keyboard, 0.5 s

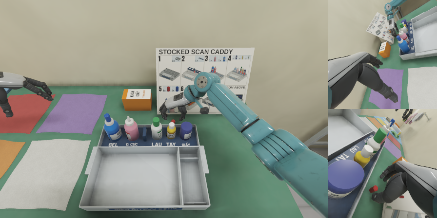R 41 520 407, 0 100 0, -99 0 17, 51, tips 15 14 124, 21 80 125, 4 80 125. L -422 349 323, 0 100 0, -76 0 -65, 95, tips 15 8 124, 21 -102 125, 4 -102 125. Base. Head 0 49. Camera 576, 0 75 66, 100 0 0

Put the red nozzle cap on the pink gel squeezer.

R> f11 s1 x1
